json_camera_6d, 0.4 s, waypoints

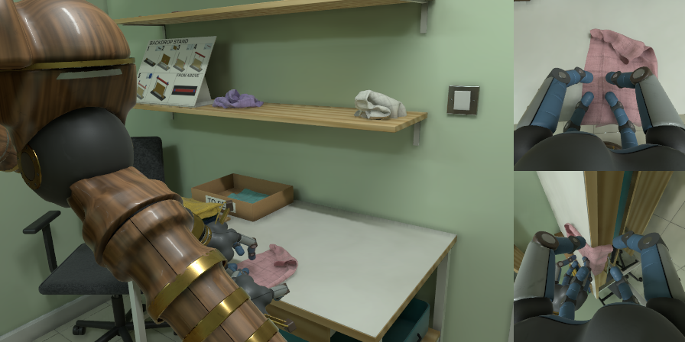R 4 319 1037, 27 26 93, -86 50 11, 75, tips 0 -47 179, 47 0 179, 0 47 179, -47 0 179. L -43 253 1235, 52 47 71, 82 -50 -26, 42, tips 0 30 179, 30 0 179, -1 -32 180, -31 -1 179. Base. Camera 617, -4 -96 -28
{"right": {"position": [0.004, 0.319, 1.037], "rotation": [0.432, 0.827, -0.360, -0.861, 0.497, 0.108], "gripper": 0.075, "thumb": [0.000, -0.047, 0.179], "index": [0.047, 0.000, 0.179], "middle": [0.000, 0.047, 0.179], "ring": [-0.047, 0.000, 0.179]}, "left": {"position": [-0.043, 0.253, 1.235], "rotation": [-0.236, -0.724, 0.648, 0.823, -0.504, -0.263], "gripper": 0.042, "thumb": [0.000, 0.030, 0.179], "index": [0.030, 0.000, 0.179], "middle": [-0.001, -0.032, 0.180], "ring": [-0.031, -0.001, 0.179]}, "base": [0.000, 0.000, 0.000]}

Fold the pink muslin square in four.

{"right": {"position": [0.004, 0.320, 1.038], "rotation": [0.432, 0.827, -0.360, -0.861, 0.497, 0.107], "gripper": 0.075, "thumb": [0.000, -0.047, 0.179], "index": [0.047, 0.000, 0.179], "middle": [0.000, 0.047, 0.179], "ring": [-0.048, 0.000, 0.179]}, "left": {"position": [-0.036, 0.252, 1.245], "rotation": [-0.236, -0.726, 0.647, 0.823, -0.503, -0.264], "gripper": 0.047, "thumb": [0.000, 0.030, 0.178], "index": [0.030, 0.000, 0.179], "middle": [-0.001, -0.037, 0.182], "ring": [-0.040, -0.002, 0.182]}, "base": [0.000, 0.000, 0.000]}
